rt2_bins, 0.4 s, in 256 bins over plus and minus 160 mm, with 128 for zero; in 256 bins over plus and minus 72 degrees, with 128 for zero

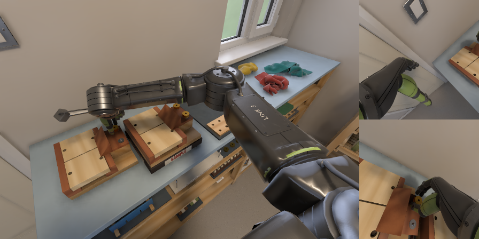R 576 -6 85, 4 -1 -100, 100 -7 4, 27, tips 24 27 123, 23 68 125, 6 70 125, -10 42 58, -22 40 53. L 479 331 318, 0 -1 -100, -100 0 0, 96, tips 15 12 123, 21 -106 124, 4 -106 125, -13 -107 122, -28 -104 102. Base. Camera 97 -35 517, 65 -33 -69, -45 -89 0

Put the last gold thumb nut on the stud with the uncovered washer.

0 128 128 138 128 128 128 161 126 129 128 128 128 128 128 128 128 128 128 132 129 127 131 128 128 128 128 128 128 0 128 128 128 128 128 128 128 128 128 128 128 128 128 128 128 128 128 128
